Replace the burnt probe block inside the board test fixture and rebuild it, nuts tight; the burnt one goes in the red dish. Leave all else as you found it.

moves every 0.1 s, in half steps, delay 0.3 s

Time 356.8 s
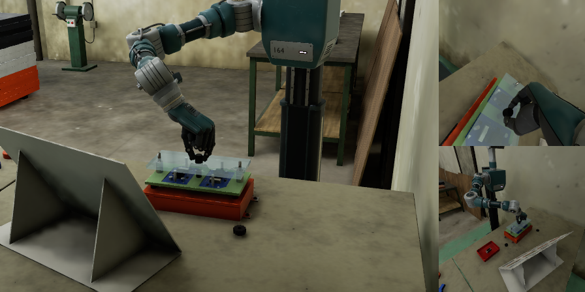C522 R491630545500600500596500472008t515530624i515561625m507545563r490542556l479538554e451579627

Rt500495500i499506500m500500502r500499502l501500501
Rt500490500i499511500m500498504r500499504l501501503
Ri500510500m500499507l500500503
Rm500500506r500499506l500500502
Rm500500506l500500502
Rr500499505
Rm500500503r500500502
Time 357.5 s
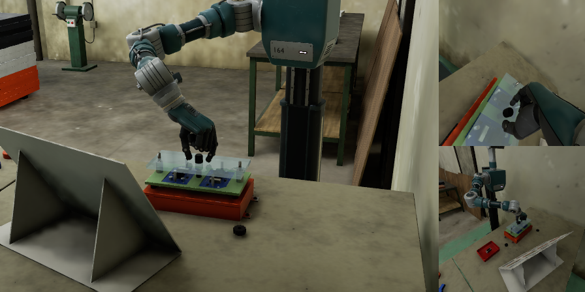C522 R491630545500600500596500472023t514520624i515573625m507543567r490541559l479538556e451579627

Rr500500502l500501501
hold
Rl500501501
R504494501
R504480501
R505468497500504500500e497480497
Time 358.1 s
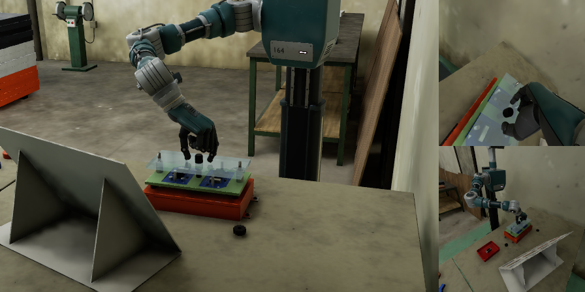C522 R491630545500600500596500472026t514518624i515575625m507543574r491540565l479539559e451579627

R515468476500516500500
R529478453500532502500
R543490432500546502500
R550496420498554500500
R554498415498558500500
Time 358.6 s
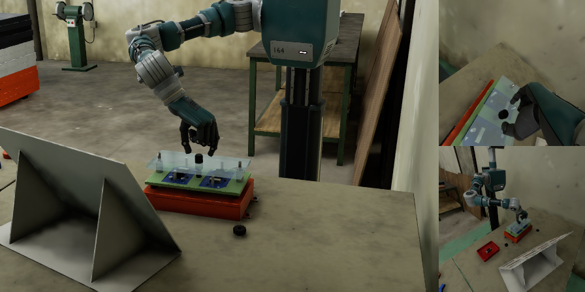C522 R492626544500600500595500469026t514518624i515575625m507543574r491540566l479539559e451576627

R553498413498558500500e541482444
R554500415498558500500e547476441
R552502417496558501500
R546512429496556501500
R539528441498550500500
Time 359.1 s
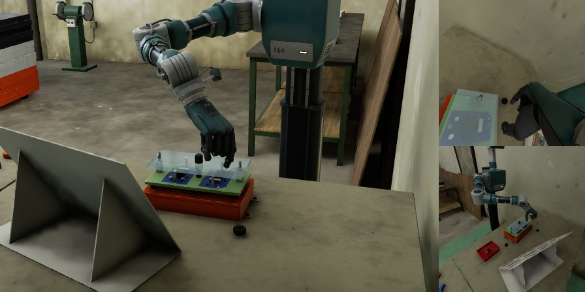C522 R504624523500600501570501428026t514518624i515575625m507543574r491540566l479539559e459573615

R526560458498532502500
R519586472
R510600488
R504594499e525548495
R501572504
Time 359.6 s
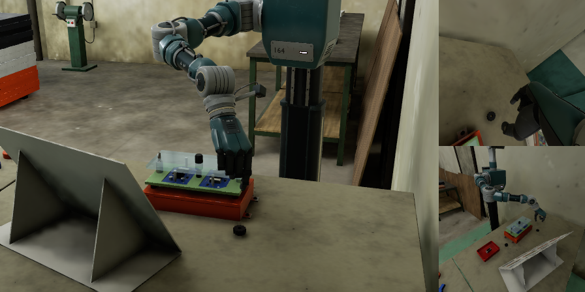C522 R514629506501600501535500406026t514518624i515575625m507543574r491540566l479539559e472571602

R501548504
R502524502
hold
hold
hold
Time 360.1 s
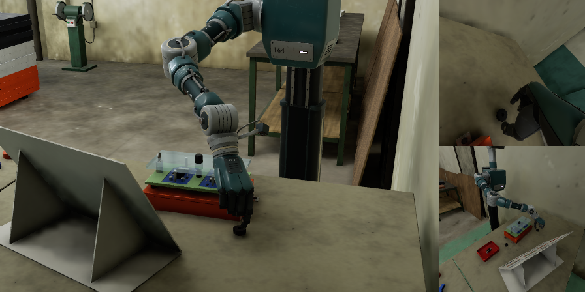C522 R515651504500600500532500405026t514518624i515575625m507543574r491540566l479539559e478582601

hold
R503510503
R503520505
R504524507
R503520505
R503514503
hold
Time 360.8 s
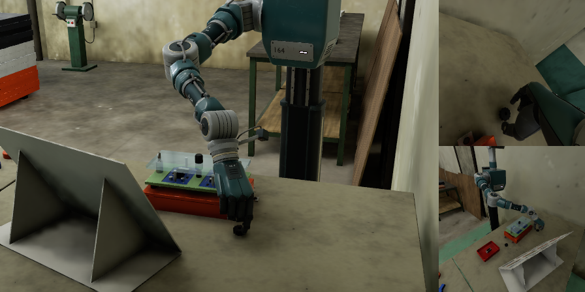C522 R515654504500600500533500405026t514518624i515575625m507543574r491540566l479539559e478584601

hold
hold
Rt501505500i500495500
hold
Rt501505500i500495500
Rt500504500i500495500
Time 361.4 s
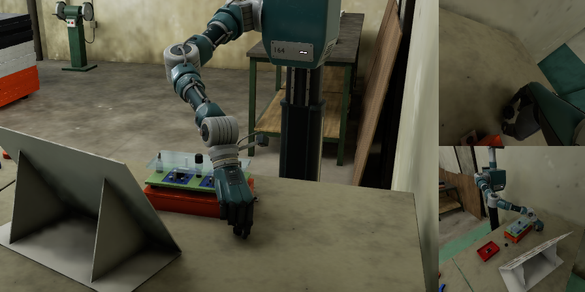C522 R515658505500600500532500405026t515518624i515575625m507543574r491540566l479539559e479585601

Rt500504500i500495500
Rt500504500i500495500
Rt500504500i500495500
Rt500502499i500497499
Rt500507498i501492498m500500498r500500498l500500498
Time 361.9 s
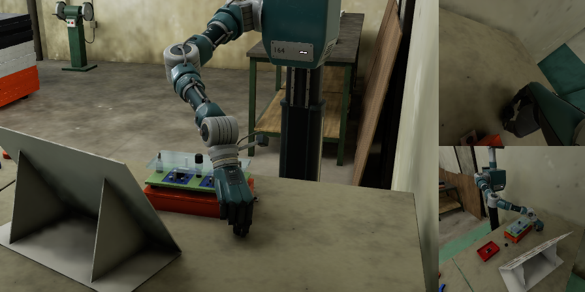C522 R515658505500600500532500405014t515526624i515567626m507543574r491540566l479539559e479585601

Rt501512497i502488496m500500497r500500497l501500497
Rt501513497m500500497
Rt501513497i502488497m500500497r500500497l501501497
Ri501489497m500500497r499500497
Rm500500497l500500498
Rm500500497r500500497l500500498
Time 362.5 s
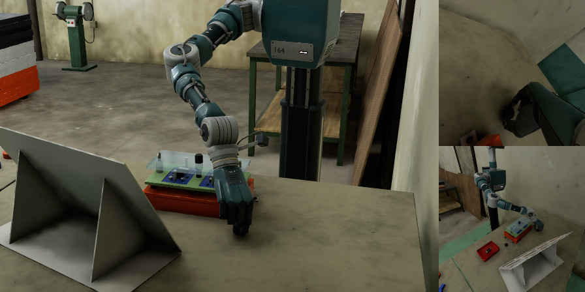C522 R515658505500600500532500405013t515526624i516564625m507544572r491540563l479539557e479585601

R502490502
R502476502m500500497r500501497l500501498
R502454502
R502434502m500500497l500501498e485464497
R504416501m500501498r500501499e483452497
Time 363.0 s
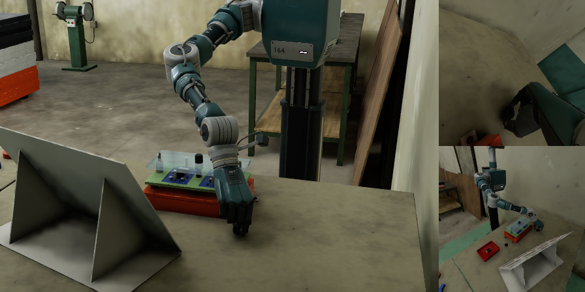C522 R515657505500600500533500405012t515527624i515565625m507544567r490540559l479540553e479585601

R502402502e483446497
R503396505
R502396510r499501499
R504410530
R506428558
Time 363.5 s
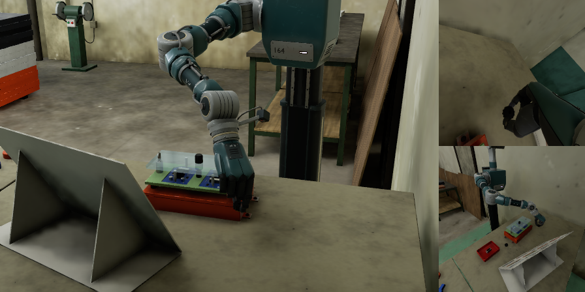C522 R515640505499600500533500405013t515527624i515565625m507545563r490542557l478541551e474575601

R505456583e443466549
R504480597500502498500
R506498597
R507504591
R508504576
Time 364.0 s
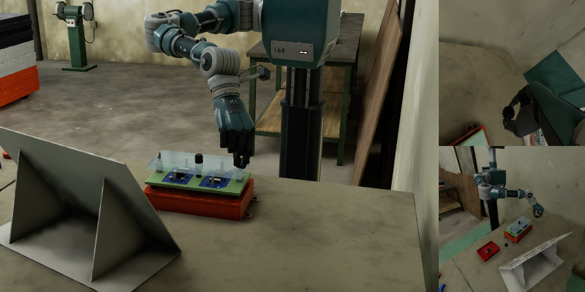C522 R515619515499600500533500405013t515527624i515565625m507545563r490542556l478541551e464564608

R506502556
R505502534
R503502514
hold
hold
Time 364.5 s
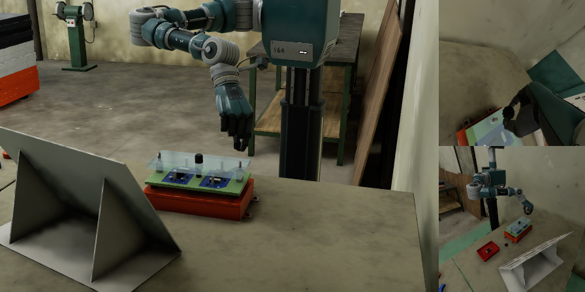C522 R516619537500600499532499405013t515527624i515565625m507545563r490542556l478541551e453563621

hold
hold
R503514503
R503528503
R503536503e503514497
R502530500
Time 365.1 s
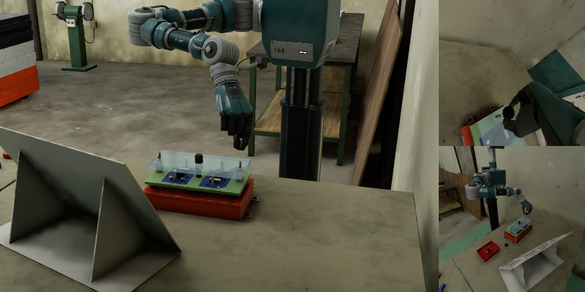C522 R516619538500600500532500405013t515527624i515565625m507545563r490542556l478541551e452563622

R504518501
hold
hold
hold
R502500500
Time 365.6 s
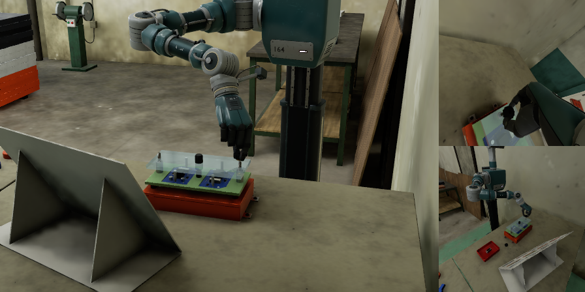C522 R516626538501600500532500405013t515527624i515565625m507545563r490542556l478541551e453566621

R502504500500498500500
R502508502500498502500
R502508502
R504508501
R504510501
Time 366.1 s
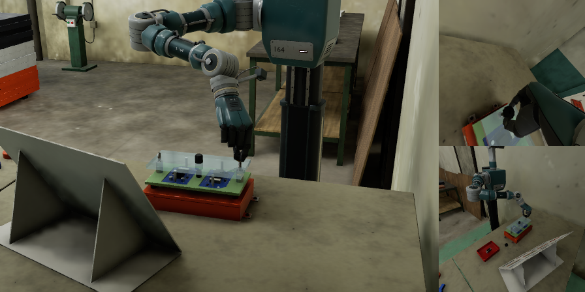C522 R516627538501600500533500405013t515527624i515565625m507545563r490542556l478541551e453566621

R502510502
R502508502
R502506502
R502504502
hold
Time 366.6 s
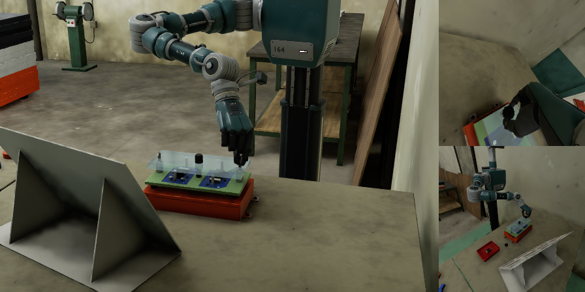C522 R516629538500600500533500406013t515527624i515565625m507545563r490542556l478541551e453568621

R502500502
hold
hold
R502500502
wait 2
R500500502500534500500
R502500502500568500500
R502500502498584500500
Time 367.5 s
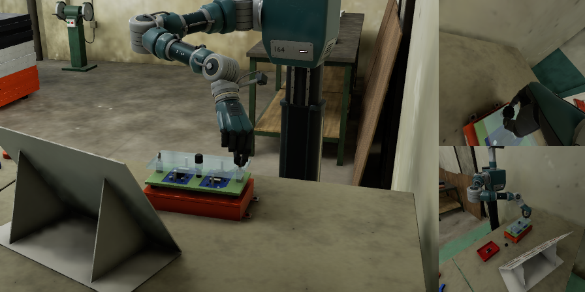C522 R516629538500600500533500405013t515527624i515565625m507545563r490542556l478541551e453568621

R502500502498580500500
R502500502498552500500
R504500501500522500500
hold
hold
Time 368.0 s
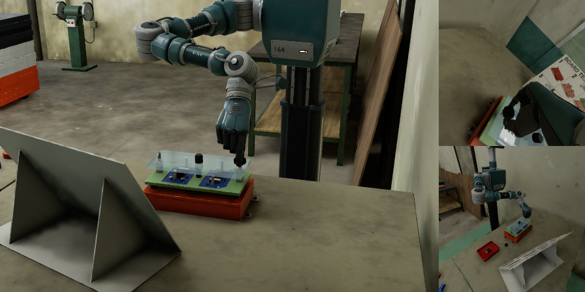C522 R516629538500600500482500402012t515527624i515565625m507545563r490542556l478541551e457572616

hold
hold
R489500527t501506499i501493499e482492520
R480498551t501500500i500499500
R486500558t499497500i500498499
R506502548t499494501i501497499
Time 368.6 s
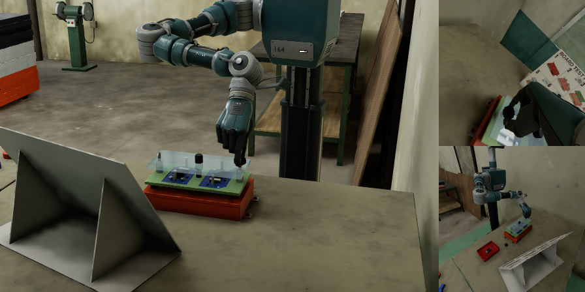C522 R516629538500600500472500404012t514528624i515565625m507545563r490542556l478541551e459573615

R520500528t499495500i500501499
R526500517t500492500i500508500m500499505r500500503l500500503
R528500508t500489500i500512500m500500506r500499504l500499503
R529500504m499500506r500500505l501498506
R532500495i500509500m499500506r500500504l500499503
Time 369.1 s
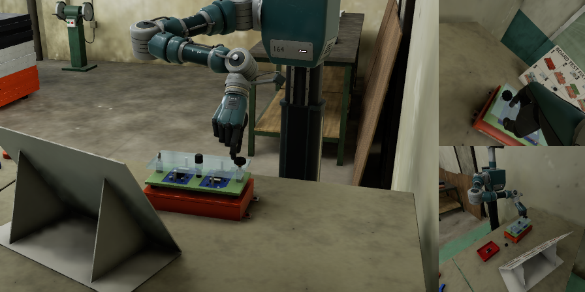C522 R514629549500600500472500404015t515526624i515567625m507545563r490542556l478541551e454572621

R532500485i501508500r500500503l500500503
R522500477i501509501m500500503r500500502l500500502
R509502474i501510501r500500502e511494485
R495502475i500510501l501500501
R483500479i499510500r500499501l501500501
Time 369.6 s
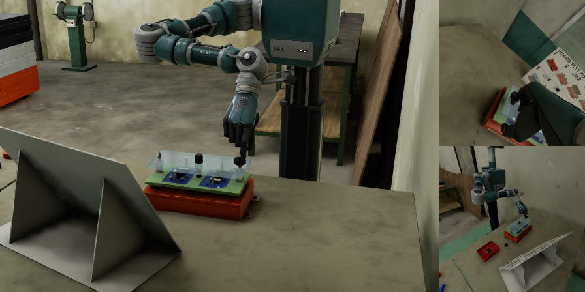C522 R520629550500600500472500404029t515515624i514574625m506544572r490542562l478540556e458574616

R475498489r500499501
R469498496l500499501
R469498507i498501500r500499501
R473500516i497496500
R482500522i497493500
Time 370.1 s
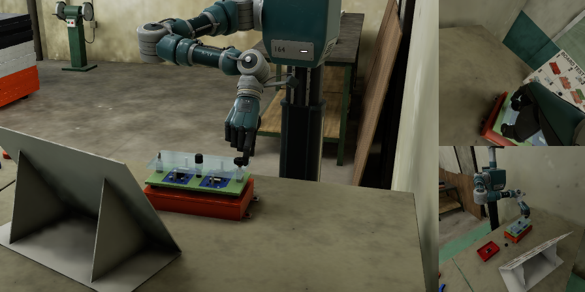C522 R521630544500600501473501404035t515514624i517584626m506544574r490541565l479540559e459573615

R493500526i498491500
R507500525i500491500
R517500521i501492500
R527500513i502491500
R532500505i502492500
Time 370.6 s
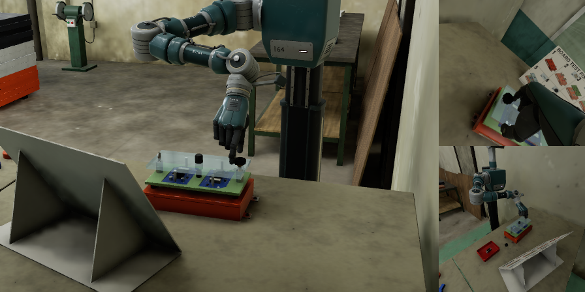C522 R515630547500600500472500404035t515514624i513586625m506544574r490540566l478539560e455573620

R529500500i502495500
Ri502499500
Ri502502501m500500501
Ri501504501
Ri501506501
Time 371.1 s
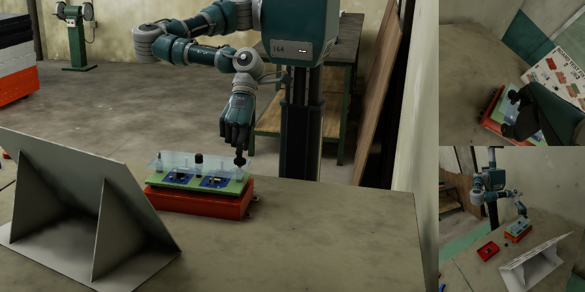C522 R519629551500600500472500404029t515515624i514574625m506544574r490540566l478539560e456574618

R511502494i500507500e506494491
R519502486i500508500
R520502477i500509500
R511500475i500510500
R497500476i499510500
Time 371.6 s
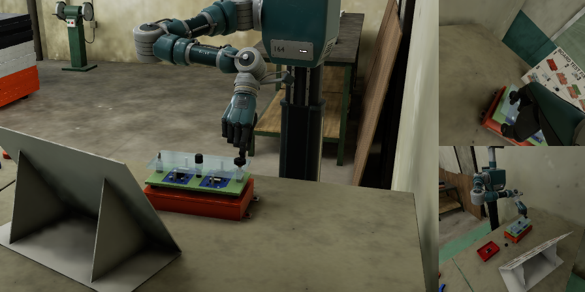C522 R520629550500600500472500404029t515515624i516573625m506544574r490540566l478539560e457573617

R485498479i498510500
R475498487
R468498494
R466500503i497503500
R470500514i497497500
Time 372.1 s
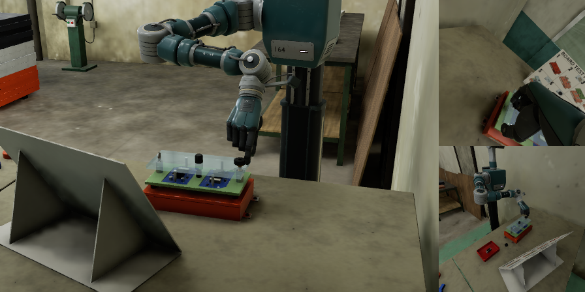C522 R522630545500600501473501404032t515515624i517579625m506544574r490540566l478539560e459573614

R480500523i498494500
R491500526i499491501
R507500523i500490501
R516500519i501491500
R527500513i502491500e506498491
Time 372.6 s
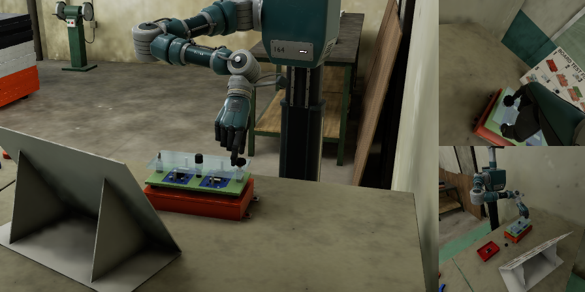C522 R515630546500600500472500404036t515514624i514588625m506544574r490540566l478539560e455573619

R534500505e513500483
R538500494i502495500e516500478
R534500485i502500500
R522500479i502503500
R511500475i501506500
